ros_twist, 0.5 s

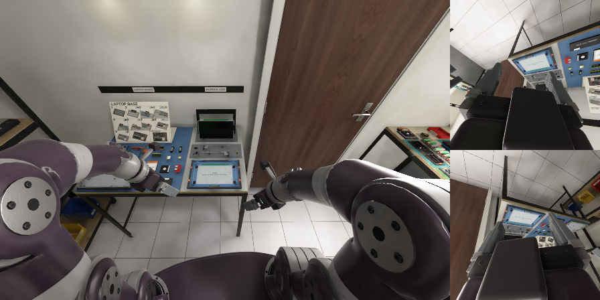R 300 -169 312, 35 21 -91, -45 89 4, 94. L 373 155 357, 20 -33 -92, 72 69 -9, 94. Base. Head -8 45. Camera 21 -11 863, 70 -9 -71, -13 -99 0

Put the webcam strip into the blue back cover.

right_twist: {linear: {x: -0.002, y: 0.000, z: 0.000}, angular: {x: 0.00, y: 0.00, z: 0.00}}
right_gripper: {position: 0.094}
left_twist: {linear: {x: -0.002, y: 0.000, z: 0.001}, angular: {x: 0.00, y: 0.00, z: 0.00}}
left_gripper: {position: 0.094}
cmd_vel: {linear: {x: 0.117, y: 0.009}, angular: {z: -0.052}}
head: {pan: 0.00, tilt: 0.00}
